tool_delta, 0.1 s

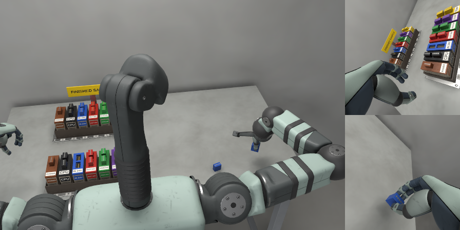R 308 918 917, 1 100 1, 32 -1 95, 12, tips 13 26 104, 20 51 105, 5 50 105, -9 36 47. L -518 799 792, 0 100 0, -36 0 -93, 30, tips 13 -18 105, 20 -60 105, 6 -60 105, -9 -34 56. Base. Camera 1873, 0 64 77, 100 0 0

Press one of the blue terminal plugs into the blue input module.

R561476493501501477488t501510497i499496499m500495498r500500501 L500500500500500500500t500501499i500500500m500500500r500500500 B500500500
